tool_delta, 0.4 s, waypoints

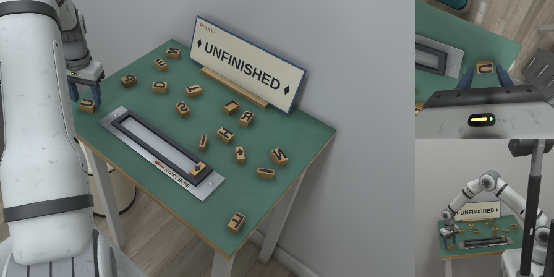R -290 708 744, 0 100 0, -97 0 25, 54. Camera 745, 4 75 66, 100 -5 0

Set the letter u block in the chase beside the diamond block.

R500500513500500500489
